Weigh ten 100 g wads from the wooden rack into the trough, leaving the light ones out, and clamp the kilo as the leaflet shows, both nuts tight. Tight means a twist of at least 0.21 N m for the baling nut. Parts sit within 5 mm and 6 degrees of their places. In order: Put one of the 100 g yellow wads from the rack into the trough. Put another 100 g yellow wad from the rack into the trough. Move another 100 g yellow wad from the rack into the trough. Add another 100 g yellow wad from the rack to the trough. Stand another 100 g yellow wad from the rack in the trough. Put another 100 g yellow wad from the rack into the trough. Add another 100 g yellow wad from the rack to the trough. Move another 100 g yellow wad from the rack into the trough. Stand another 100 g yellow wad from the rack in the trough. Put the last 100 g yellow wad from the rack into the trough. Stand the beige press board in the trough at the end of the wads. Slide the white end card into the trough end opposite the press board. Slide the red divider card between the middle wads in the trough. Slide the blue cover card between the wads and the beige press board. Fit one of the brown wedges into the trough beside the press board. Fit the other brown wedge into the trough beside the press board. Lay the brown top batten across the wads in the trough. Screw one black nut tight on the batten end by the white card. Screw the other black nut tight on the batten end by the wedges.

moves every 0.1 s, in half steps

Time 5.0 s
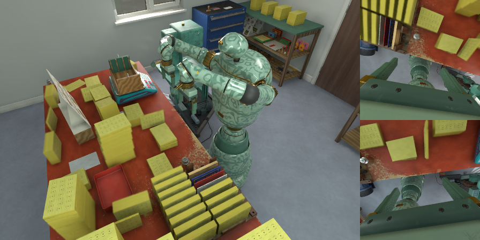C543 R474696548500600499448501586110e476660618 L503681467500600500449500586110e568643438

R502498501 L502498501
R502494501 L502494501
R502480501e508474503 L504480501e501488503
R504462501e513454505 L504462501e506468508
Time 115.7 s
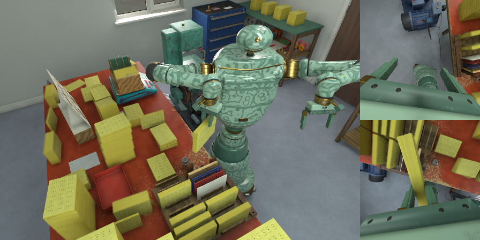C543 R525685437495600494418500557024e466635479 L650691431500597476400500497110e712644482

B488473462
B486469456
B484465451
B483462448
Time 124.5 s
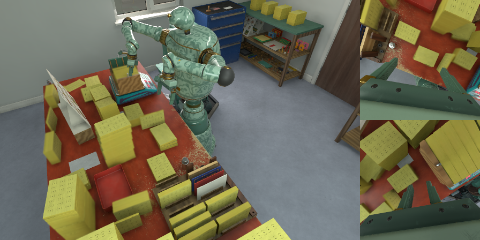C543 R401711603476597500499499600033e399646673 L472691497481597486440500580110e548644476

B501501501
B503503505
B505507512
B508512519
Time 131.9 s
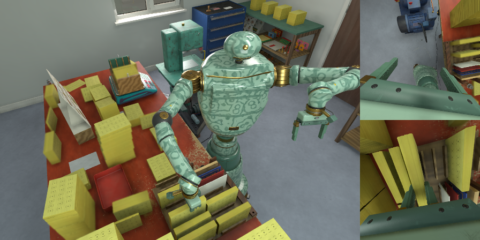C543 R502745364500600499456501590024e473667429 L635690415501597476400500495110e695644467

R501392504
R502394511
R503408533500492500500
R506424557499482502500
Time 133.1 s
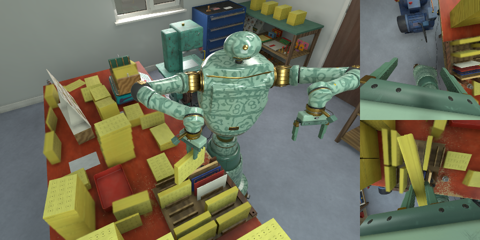C543 R506695402497600494425502567024e451642450 L635691415501597476400500495110e695644467

R511442584499476502500
R509446579499478502500
R504468550501486503500
R502488518
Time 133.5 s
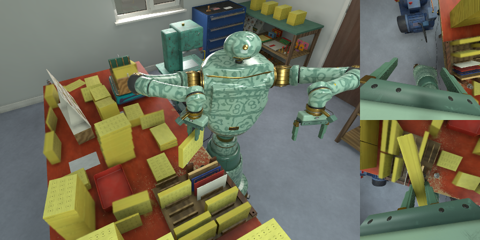C543 R508685417496600492417501555024e448637458 L635690415501597476400500495110e695644467

hold
hold
hold
B496497494
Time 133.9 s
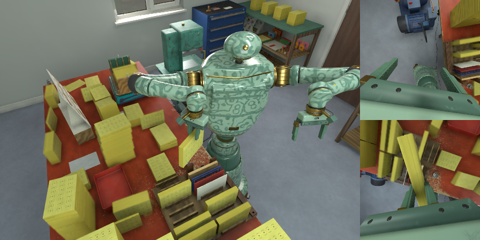C543 R508685417496600493416501555024e448637457 L635691415501597476400500495110e695644467

B490492483
B483487471
B476482460
B470478451
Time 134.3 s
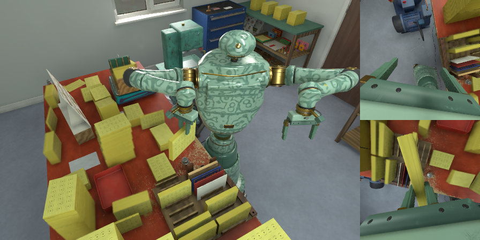C543 R495685428495600494421500561024e438637474 L621691417499597476400500503110e685644464

B465475445
B462473439
B461472437
B461472437
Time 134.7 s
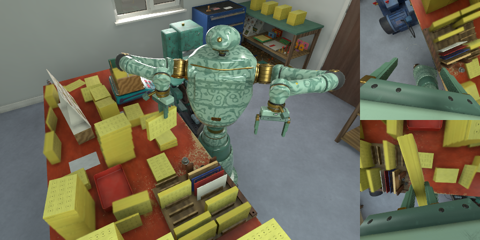C543 R469685459495600494433501574024e421637513 L591691425495597477402500520110e663644460

B462473440
B466475445
B471478452
B477483462
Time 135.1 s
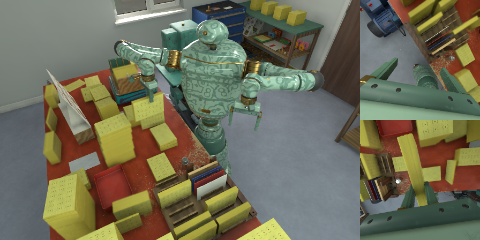C543 R452685488494600495445501584024e412637552 L567690436492597477406500535110e642644459

B483488474
B491493486
B497496493
B497493489
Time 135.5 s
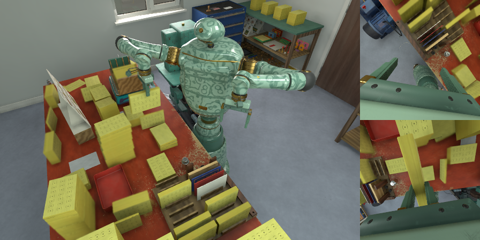C543 R446685502493600495451501587024e411637565 L557690442490597478409500541110e635644460

B493486479
B490479469
B487473459
B483468450
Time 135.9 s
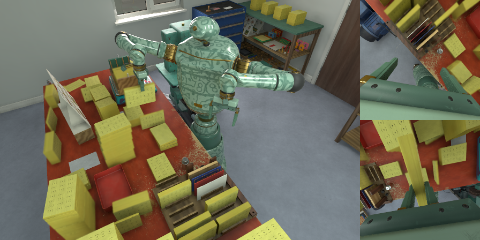C543 R437685515493600496457500590024e406637585 L544690447488597479412500548110e619644460

B481464445
B480461441
B479460439
B479461439
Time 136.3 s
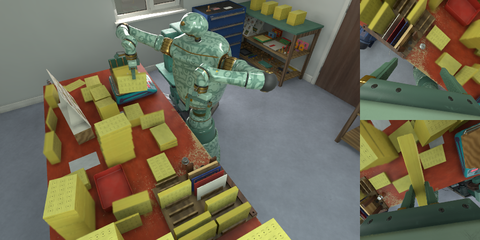C543 R420685548493600497473501596024e401637623 L514691463485597481422500562110e590644463

B480462441
B482465447
B484470454
B488476463
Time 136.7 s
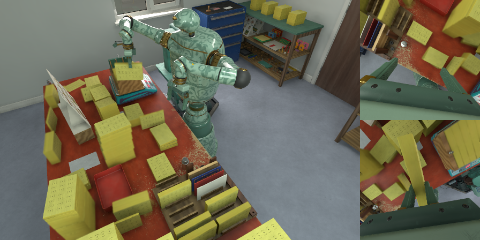C543 R409685587492600498491501600024e404637659 L485690487482597484434500575110e564644471

B491482473
B495489484
hold
hold
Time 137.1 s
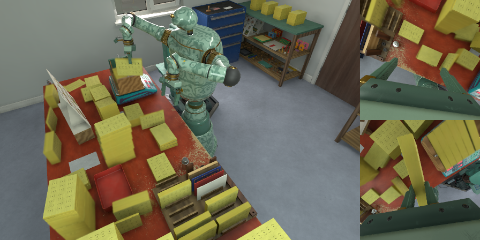C543 R407685599492600499497501600024e406637671 L478690494481597485438500579110e555644474

hold
hold
hold
hold
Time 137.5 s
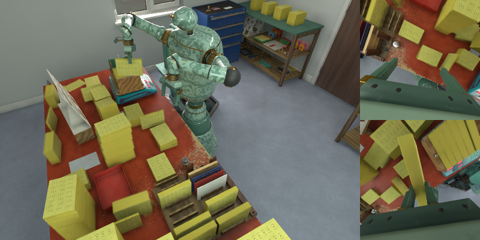C543 R407685599492600499497501600024e405637671 L478690494481597485438500579110e555644474

hold
R482502540499490502500
R462508584501478504500
R453510604501474504500
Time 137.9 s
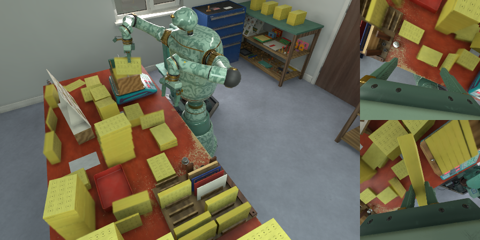C543 R403686607491600498489501599024e408642680 L478691493481597485438500579110e555644474

R454510603501474504500
R456508597501476504500
R456508597501476504500
R455510601501474504500
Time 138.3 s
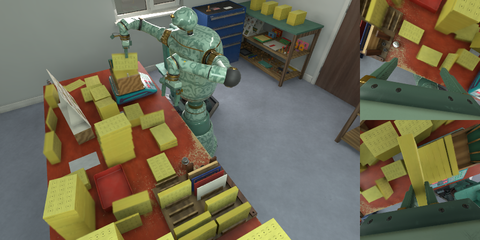C543 R394688626489599496473501596024e417656697 L478691494481597485438500579110e555644474

R457510595502476507500
R473506560502486505500
hold
hold
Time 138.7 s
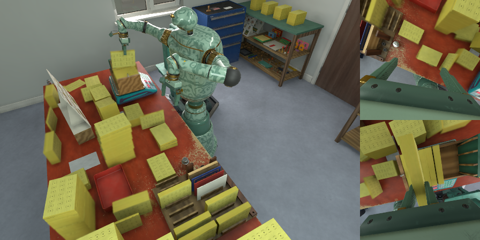C543 R387690642486599495460500592024e424664704 L478690494481597485438500579110e555644474

hold
R481504544
R462508586
R456510603
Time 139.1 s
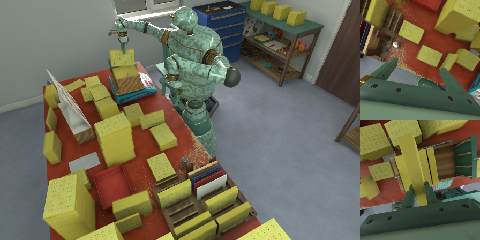C543 R383691650486599495460499592024e427667707 L478691494481597485438500579110e555644474

R455512599
R459520589
R465530577
R477554549
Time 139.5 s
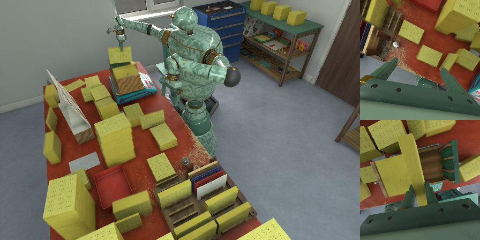C543 R374695670487599495460499592024e434673711 L478691494481597485438500579110e555644474

R488580521
R496592505
R500592500e522540503
R500578500e515538499
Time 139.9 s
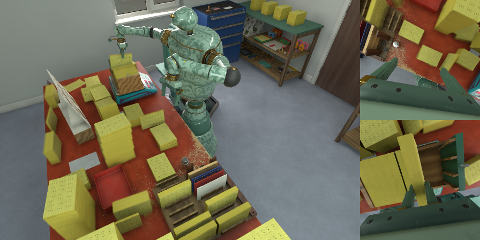C543 R373714673487599496461499592024e438680713 L478691494481597485438500579110e555644474

R502560501e516528501
R513536505e518524502
R521514507500498500500e520516505
R508506503504498489500e486484497
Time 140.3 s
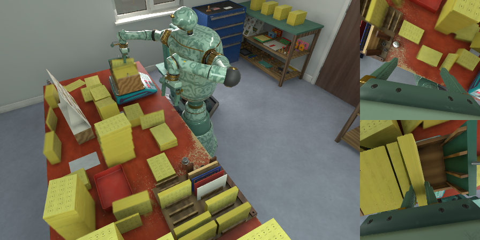C543 R375723674487599496460499592024e442685713 L478691494481597485438500579110e555644474

R491510495509500480500
R484518492509500480500
R487522495506500483500
R492524497493500485500e479472493
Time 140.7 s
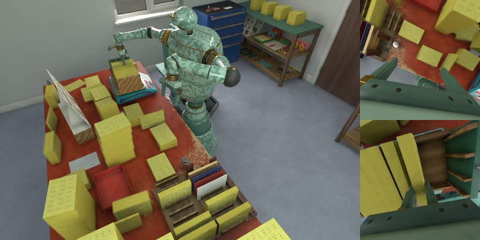C543 R372727673501600501460499592024e433677710 L478691494481597485438500579110e555644474

R498528495482500485500e489480496
R499526497484500492500e494492498
R499520497e498496499
R501510498
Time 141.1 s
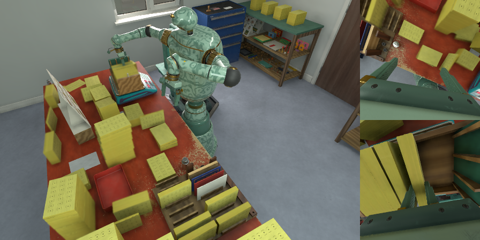C543 R372732672508599491460511591024e432674710 L478691494481597485438500579110e555644474

R502502501500500500509
R502498501
R500498500
hold
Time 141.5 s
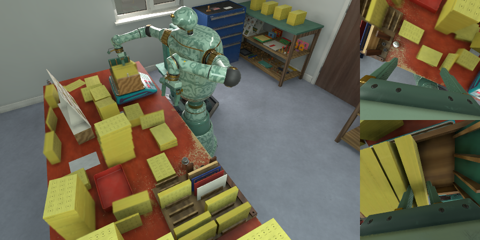C543 R372733672508599491460511591033e432674710 L478691494481597485438500579110e555644474

R502494501
R501468503
R500440500502500501500
R510426478508500507500
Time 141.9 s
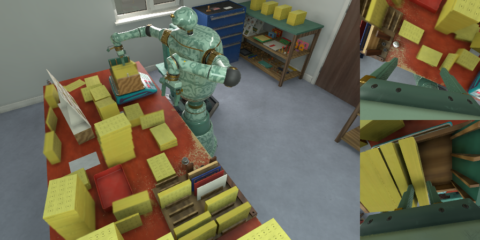C543 R372726672507599492460511591033e432673710 L478690494481597485438500579110e555644474

R521426452514502513500
R530442432513506513500
R536462421507508511500
R540480416502512511500e481490487
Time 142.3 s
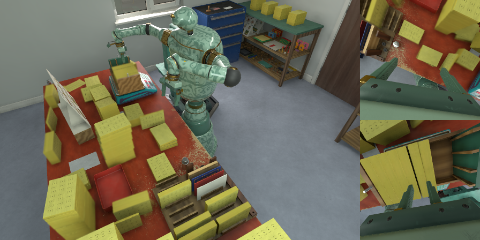C543 R377714659498600500463499593033e430670709 L478691494481597485438500579110e555644474

R541492413499514510500e476490483
R543496411497514508500
R543496411495516507500
R543496411495516509500
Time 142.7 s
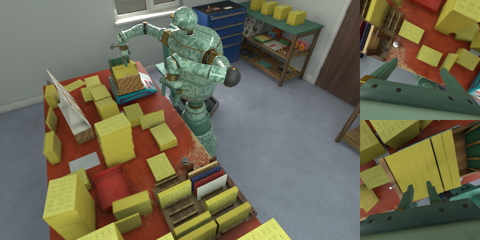C543 R386713640490600500474497596033e423666704 L478690494481597485438500579110e555644474

R543496411495514509500
R544496409495514509500
R544496409497516509500e447454433
R541496411497516509500e446450422
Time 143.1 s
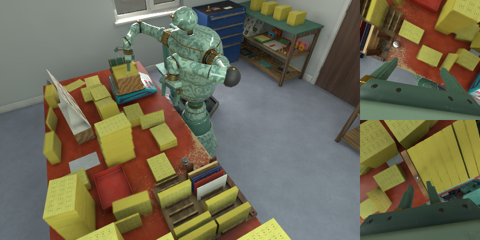C543 R395712621482598500485498599033e413658693 L478690494481597485438500579110e555644474

R541496413495514509500e452448412
R543496411495514507500e456450402
R541494417495514507500
R527498448496508505500
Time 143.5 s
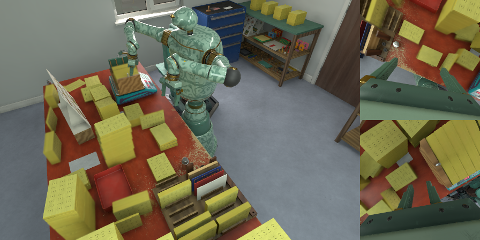C543 R403711602476597500496499600033e403647672 L478691494481597485438500579110e555644474

R510498482
hold
hold
hold
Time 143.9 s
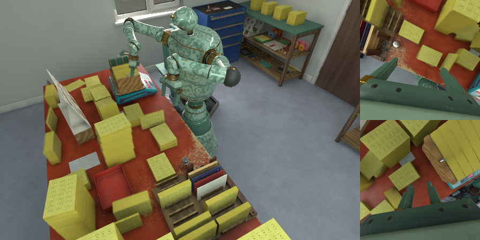C543 R404711600475597499497500600033e402646670 L478690494481597485438500579110e555644474

hold
B501501502
B503505508
B506512516
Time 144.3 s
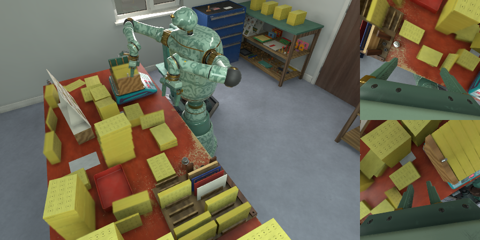C543 R404711598475597498495500600033e402646668 L479690493481597485438500578110e557644473

B509518525
R503498492 B511524535
B514531543
B517536550
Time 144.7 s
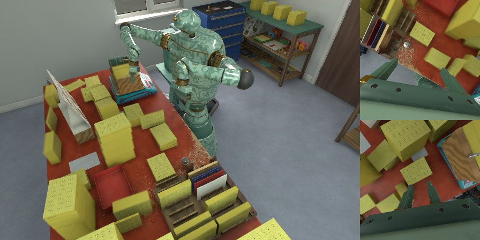C543 R408711575476597496486500599033e399646644 L493690478483597483430500571110e572644467

B519541557
B520546564
B521549569
B523553574
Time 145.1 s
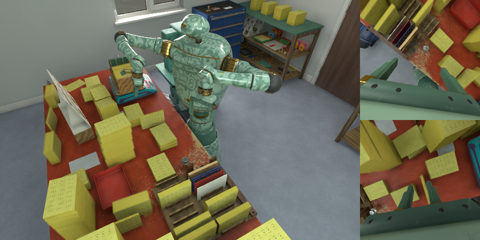C543 R422711534477597492467500594033e399646600 L523691454486597480418500557110e603644458

B524556577
B525558580
B526559582
B525559582
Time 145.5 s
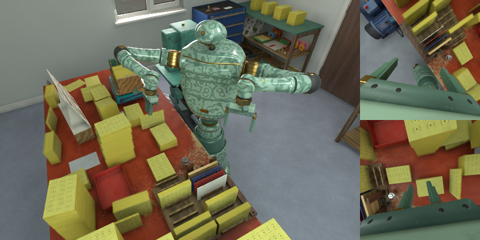C543 R450711486479597487446500584033e412646546 L567691433491597478407500536110e644644456

B525559582
B525559581
B524557578
B523554575
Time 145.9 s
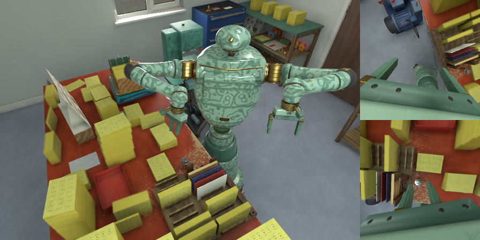C543 R489711446483597482427500568033e438646495 L616691423497597476401500512110e684644464

B522550571
B521546565
B519542559
B517538552
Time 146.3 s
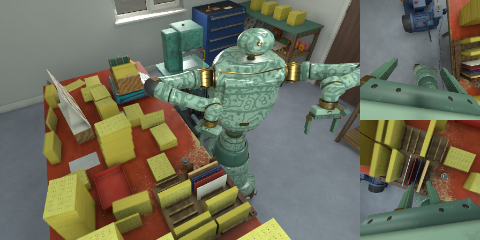C543 R527711422487597479415500553033e468646459 L656691424502597476400500492110e715644478

B515532544
B513526537
B510520529
B507514520
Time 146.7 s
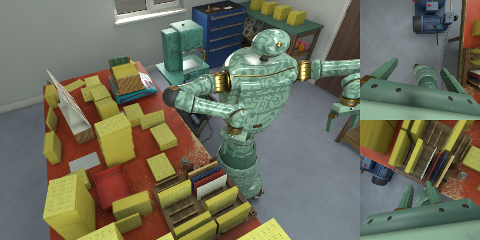C543 R550711412489597478410500543033e488646441 L678691428504597476402500482110e732644488

B504507510
hold
hold
hold
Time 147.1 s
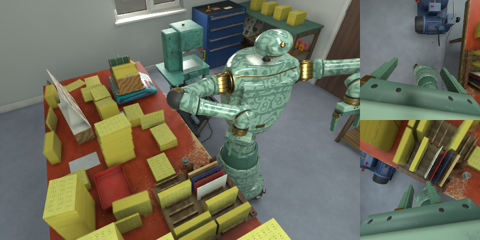C543 R555711409490597477409500541033e491646438 L683691429505597476402500479110e734644490

hold
hold
R500522470503512497505
R498546440506526494500
